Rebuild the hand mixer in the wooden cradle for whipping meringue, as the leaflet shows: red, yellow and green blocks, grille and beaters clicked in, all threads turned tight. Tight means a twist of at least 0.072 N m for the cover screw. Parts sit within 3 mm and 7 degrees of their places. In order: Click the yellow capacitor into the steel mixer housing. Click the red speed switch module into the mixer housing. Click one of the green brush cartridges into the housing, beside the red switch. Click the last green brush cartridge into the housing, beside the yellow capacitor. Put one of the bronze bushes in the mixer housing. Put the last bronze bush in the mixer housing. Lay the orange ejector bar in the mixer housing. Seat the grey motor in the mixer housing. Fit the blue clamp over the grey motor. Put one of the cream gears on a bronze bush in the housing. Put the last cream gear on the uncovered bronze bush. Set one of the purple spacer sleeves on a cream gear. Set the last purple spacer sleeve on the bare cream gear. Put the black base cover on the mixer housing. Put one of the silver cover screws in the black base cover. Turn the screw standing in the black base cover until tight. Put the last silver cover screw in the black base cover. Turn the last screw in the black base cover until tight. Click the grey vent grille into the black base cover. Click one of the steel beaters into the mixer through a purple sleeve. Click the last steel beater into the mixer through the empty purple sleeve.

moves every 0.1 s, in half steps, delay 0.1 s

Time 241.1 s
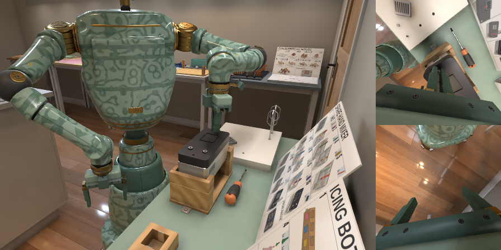C522 R430643420500600500596500528110e378538419 L525578431499600500507500400007e566529490

L504500499497612500500
L504498499497612500500
L504498499497600500500
L503498498497572500500
L503498498499548498500
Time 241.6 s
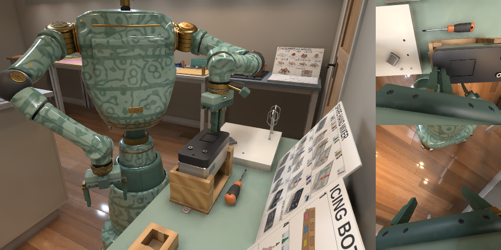C522 R430643421500600500596500528110e378538419 L525578432499600501419500442007e565533491

L503498498499538498500
L503498498497536500500
L502498496497536500500
L502498496497548500500
L502498496497576500500
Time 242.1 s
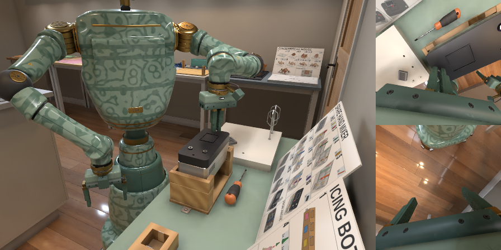C522 R430643421500600500596500528110e378538419 L525578432499600501404500471007e564535491

L500498497497600500500e490528500
L500498497497610500500
L500498500498612501500
L499498498498612501500
L499498498498596501500
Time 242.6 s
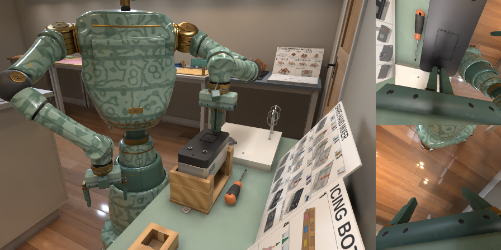C522 R431643420500600500596500528110e378538419 L526578432500600501421500561007e562541491

L497498500498554501500
hold
hold
L498498501500500500510
hold
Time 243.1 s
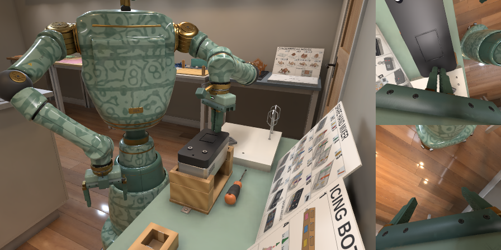C522 R431643420500600500596500528110e378538419 L526578431500600500446500584007e561543491

hold
hold
L500500500500496500500
L500500500500462500500e501498502
L500500500500420500500
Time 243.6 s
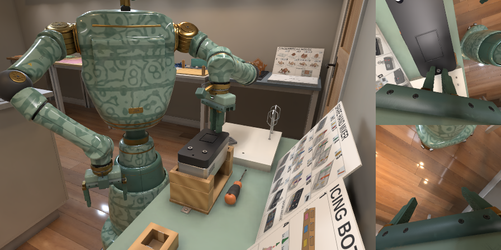C522 R430643420500600500596500528110e378538419 L525578431500600500437500578017e561543491

L501498502500396500500
L501498502502390499500
L498498501502390499500
L498500501500390500500e507482500
L500498500500390500500
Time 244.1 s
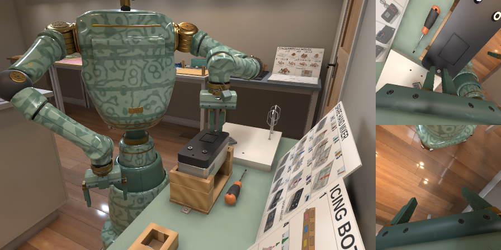C522 R430643420500600500596500528110e378538419 L525578431500600500402500479017e564536491

L501498502500390500500
L500498500500390500500
L498500501500390500500
L500498500503390500500
L500498500503390500500
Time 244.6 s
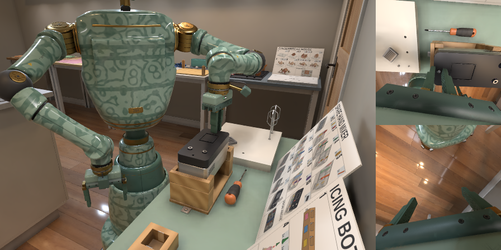C522 R430643420500600500596500528110e378538419 L525578431500600500458500409017e566530491

L500498500500390500500
L500500503500390500500
L500498503502390499500e502488499
L500498500502392499500
L500498500500426500500
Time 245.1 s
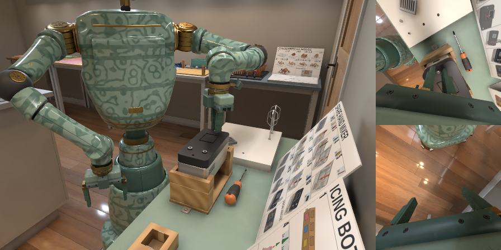C522 R430643420500600500596500528110e378538419 L525578431500600500561500421017e567525490

L500500500500470500500
hold
hold
L500498500500500500483
hold
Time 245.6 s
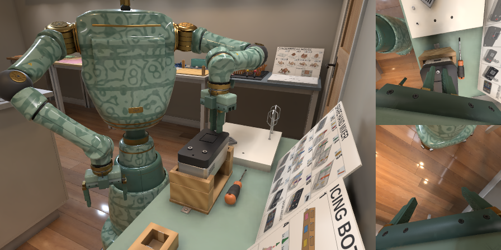C522 R430643420500600500596500528110e378538419 L525578431500600500566500425008e567525490

hold
hold
L501498502500504500500
L500498500498536501500
L500498500498578501500
L500498500500602500500
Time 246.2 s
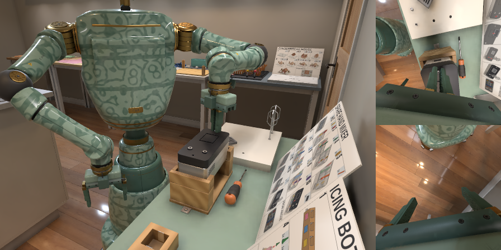C522 R430643420500600500596500528110e378538419 L525578431499600500551500414007e567526490

L500498503499606498500
L500498503497606500500
L500498503498608501500
L498498501500608500500
L498498501500606500500
